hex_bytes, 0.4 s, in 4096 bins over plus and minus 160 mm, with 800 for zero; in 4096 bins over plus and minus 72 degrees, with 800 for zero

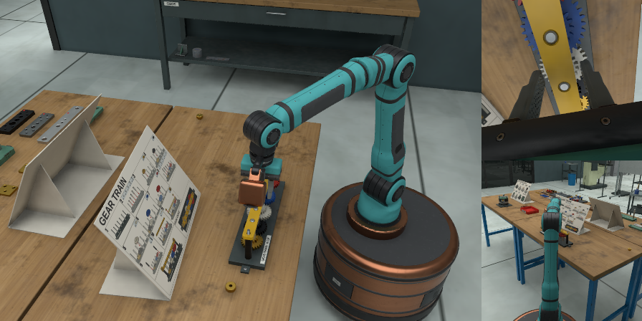R 60 852 976, 0 100 0, 97 0 -23, 44. Base. Camera 1818, 0 60 80, 100 0 0

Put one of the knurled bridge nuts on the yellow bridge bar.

4DC7846237FE80190F89D800800800
